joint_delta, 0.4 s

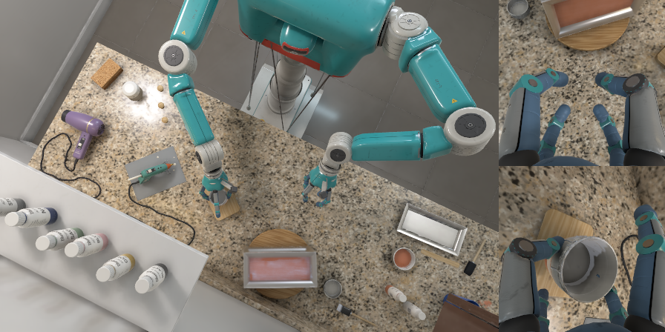R joints 78 19 -74 55 66 -47 116, 667 -13 97, 53 31 -79, 51 -86 0, 52, tips 0 -33 122, 76 0 122, 0 32 122, -75 0 122. L joints 100 67 -107 120 -128 60 52, 528 269 181, 64 9 -76, 63 -63 46, 46, tips 0 29 123, 29 0 123, 0 -30 123, -29 0 123. Torso joints 548. Camera 624 88 1173, -10 -5 -99, -44 90 0

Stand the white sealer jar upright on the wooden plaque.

R498485502473502508488485t500528487i500500500m500462479r500500500 L500500500500500500500501i500500500m500500500r500500500
